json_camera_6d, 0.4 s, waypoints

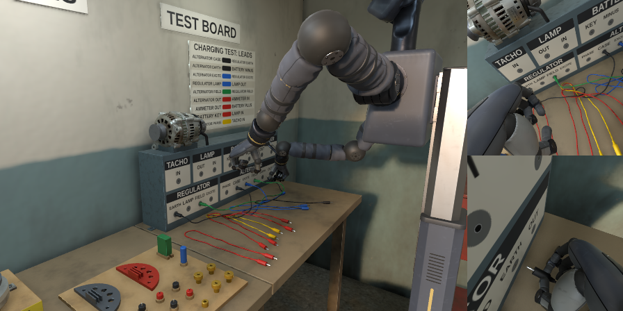R 189 135 1556, -47 85 25, 58 9 81, 0, tips 19 36 105, 19 57 107, 7 46 62, -10 43 56, -22 42 51. L 46 58 983, 12 92 38, 82 12 -57, 8, tips 17 -30 106, 18 -64 107, 6 -43 74, -10 -41 66, -22 -40 59. Base. Camera 496, 0 -98 -21
{"right": {"position": [0.189, 0.135, 1.556], "rotation": [-0.664, -0.522, 0.535, 0.583, 0.088, 0.808], "gripper": 0.000, "thumb": [0.019, 0.036, 0.105], "index": [0.019, 0.057, 0.107], "middle": [0.007, 0.046, 0.062], "ring": [-0.010, 0.043, 0.056], "little": [-0.022, 0.042, 0.051]}, "left": {"position": [0.046, 0.058, 0.983], "rotation": [0.566, -0.379, 0.732, 0.815, 0.125, -0.565], "gripper": 0.008, "thumb": [0.017, -0.030, 0.106], "index": [0.018, -0.064, 0.107], "middle": [0.006, -0.043, 0.074], "ring": [-0.010, -0.041, 0.066], "little": [-0.022, -0.040, 0.059]}, "base": [0.000, 0.000, 0.000]}

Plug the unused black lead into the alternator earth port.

{"right": {"position": [0.185, 0.136, 1.559], "rotation": [-0.653, -0.525, 0.546, 0.597, 0.087, 0.797], "gripper": 0.000, "thumb": [0.019, 0.046, 0.100], "index": [0.021, 0.046, 0.101], "middle": [0.007, 0.046, 0.061], "ring": [-0.010, 0.044, 0.054], "little": [-0.022, 0.043, 0.050]}, "left": {"position": [0.049, 0.055, 0.976], "rotation": [0.580, -0.371, 0.725, 0.805, 0.126, -0.580], "gripper": 0.008, "thumb": [0.017, -0.031, 0.106], "index": [0.018, -0.064, 0.108], "middle": [0.006, -0.044, 0.074], "ring": [-0.010, -0.040, 0.065], "little": [-0.021, -0.040, 0.059]}, "base": [0.000, 0.000, 0.000]}
